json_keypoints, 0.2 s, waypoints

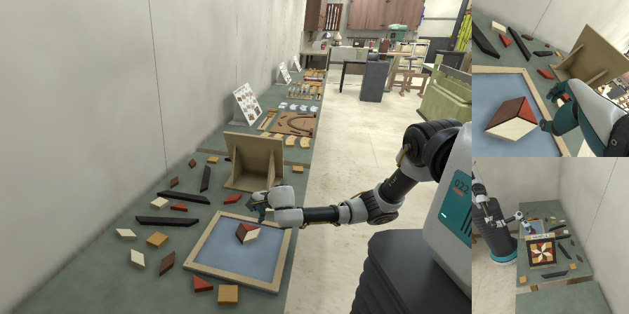R 353 -497 83, 6 -21 -98, 30 -93 22, 46, tips 15 17 124, 24 77 125, 7 77 125, -10 40 66, -22 40 59. Base. Camera 482 371 745, -5 -90 -43, -100 4 1
{"arm": {"points": [345.7, -472.3, 200.5, 343.2, -466.9, 76.2, 362.9, -527.8, 90.5], "thumb": [15.1, 16.6, 124.4], "index": [23.8, 77.3, 125.3], "middle": [6.5, 76.8, 125.4], "ring": [-9.6, 40.0, 66.2], "little": [-21.7, 39.5, 59.0]}, "base": [0.0, 0.0, 0.000]}

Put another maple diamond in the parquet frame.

{"arm": {"points": [329.4, -538.7, 203.4, 325.7, -521.3, 80.2, 337.5, -585.5, 88.4], "thumb": [15.3, 16.7, 124.4], "index": [23.8, 77.4, 125.3], "middle": [6.5, 76.6, 125.4], "ring": [-9.6, 40.1, 66.3], "little": [-21.6, 39.5, 59.1]}, "base": [-0.1, 0.0, 0.000]}
